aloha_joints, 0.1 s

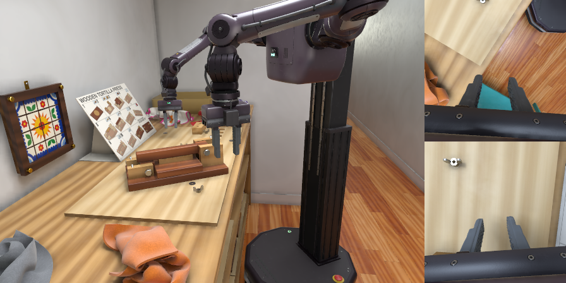R joints 98 66 -124 89 -51 15 -134, 492 -366 899, 10 26 -96, 93 -37 0, 36. L joints 113 56 -122 95 -76 11 35, 496 335 1011, 0 0 -100, -100 3 0, 40. Torso joints 797. Base. Camera 765 993 1279, -31 -89 -32, -94 34 -4
[1.971, 0.978, -2.136, 1.662, -1.319, 0.198, 0.614, 0.36, 1.704, 1.158, -2.172, 1.552, -0.886, 0.266, -2.331, 0.32, 0.797, 0.000, 0.000, 0.000]

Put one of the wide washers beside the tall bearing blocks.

[1.970, 0.977, -2.136, 1.663, -1.320, 0.196, 0.616, 0.36, 1.702, 1.108, -2.197, 1.421, -0.963, 0.231, -2.346, 0.32, 0.797, 0.000, 0.000, 0.000]
